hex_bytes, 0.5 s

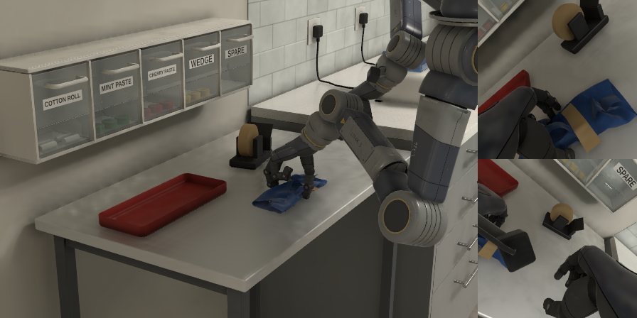R 257 480 1620, 1 100 0, -82 0 57, 19, tips 15 23 125, 15 71 126, 6 43 74, -10 40 66, -22 39 60. L 111 567 1511, -2 100 2, 84 3 -54, 59, tips 15 -10 125, 23 -89 126, 6 -79 126, -10 -40 66, -21 -39 59. Base. Camera 1443, 0 31 95, 100 1 0

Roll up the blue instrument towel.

7FF7FA7FF800800800CD580080080080080080080080080080080080080080080080080580F800800800B8880079F7F58008E47F28008907F7800800800800800800800800800
